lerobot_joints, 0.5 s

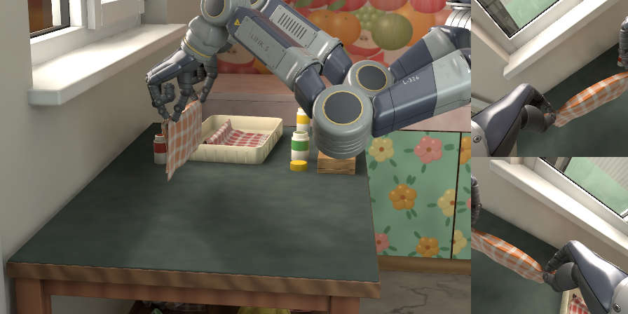R joints -34 74 45 70 -40 -88 -8, 656 -102 969, 0 13 -99, 100 -8 -1, 0, tips 14 38 124, 17 52 124, 7 45 63, -10 43 56, -22 42 51. L joints 14 76 -45 64 41 -85 29, 670 94 970, -2 -13 -99, -100 7 1, 0, tips 16 -42 123, 16 -57 124, 6 -45 63, -10 -43 56, -22 -42 51. Torso joints 480. Base. Camera 371 1497 1278, 12 -96 -26, -99 -13 0
{"right_j1.pos": -33.8, "right_j2.pos": 74.0, "right_j3.pos": 45.5, "right_j4.pos": 69.8, "right_j5.pos": -40.1, "right_j6.pos": -87.7, "right_j7.pos": -8.0, "right_grip.pos": 0, "right_thumb_x.pos": 14.1, "right_thumb_y.pos": 38.5, "right_thumb_z.pos": 123.5, "right_index_x.pos": 16.8, "right_index_y.pos": 52.4, "right_index_z.pos": 124.3, "right_middle_x.pos": 6.6, "right_middle_y.pos": 44.8, "right_middle_z.pos": 63.1, "right_ring_x.pos": -9.8, "right_ring_y.pos": 42.6, "right_ring_z.pos": 56.0, "right_little_x.pos": -21.9, "right_little_y.pos": 41.6, "right_little_z.pos": 50.8, "left_j1.pos": 14.1, "left_j2.pos": 75.8, "left_j3.pos": -44.7, "left_j4.pos": 63.8, "left_j5.pos": 40.8, "left_j6.pos": -85.1, "left_j7.pos": 28.7, "left_grip.pos": 0, "left_thumb_x.pos": 15.7, "left_thumb_y.pos": -42.3, "left_thumb_z.pos": 122.9, "left_index_x.pos": 16.1, "left_index_y.pos": -56.7, "left_index_z.pos": 124.4, "left_middle_x.pos": 6.3, "left_middle_y.pos": -44.7, "left_middle_z.pos": 62.7, "left_ring_x.pos": -10.1, "left_ring_y.pos": -42.8, "left_ring_z.pos": 55.7, "left_little_x.pos": -21.9, "left_little_y.pos": -41.9, "left_little_z.pos": 50.8, "t1.pos": 480.3, "forward.pos": 0.0, "left.pos": 0.0, "turn_left.pos": 0.0}

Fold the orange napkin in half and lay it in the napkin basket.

{"right_j1.pos": -33.9, "right_j2.pos": 74.0, "right_j3.pos": 45.4, "right_j4.pos": 69.8, "right_j5.pos": -40.2, "right_j6.pos": -87.7, "right_j7.pos": -7.9, "right_grip.pos": 0, "right_thumb_x.pos": 17.1, "right_thumb_y.pos": 56.5, "right_thumb_z.pos": 116.5, "right_index_x.pos": 19.8, "right_index_y.pos": 36.5, "right_index_z.pos": 117.2, "right_middle_x.pos": 6.5, "right_middle_y.pos": 44.9, "right_middle_z.pos": 63.0, "right_ring_x.pos": -9.9, "right_ring_y.pos": 42.8, "right_ring_z.pos": 55.8, "right_little_x.pos": -21.6, "right_little_y.pos": 41.6, "right_little_z.pos": 50.7, "left_j1.pos": 14.2, "left_j2.pos": 75.8, "left_j3.pos": -44.6, "left_j4.pos": 63.9, "left_j5.pos": 40.8, "left_j6.pos": -85.1, "left_j7.pos": 28.6, "left_grip.pos": 0, "left_thumb_x.pos": 17.6, "left_thumb_y.pos": -57.5, "left_thumb_z.pos": 116.7, "left_index_x.pos": 18.6, "left_index_y.pos": -40.9, "left_index_z.pos": 118.4, "left_middle_x.pos": 6.2, "left_middle_y.pos": -44.6, "left_middle_z.pos": 63.1, "left_ring_x.pos": -10.6, "left_ring_y.pos": -42.6, "left_ring_z.pos": 55.9, "left_little_x.pos": -21.6, "left_little_y.pos": -41.9, "left_little_z.pos": 50.9, "t1.pos": 480.3, "forward.pos": 0.0, "left.pos": -156.4, "turn_left.pos": -0.1}
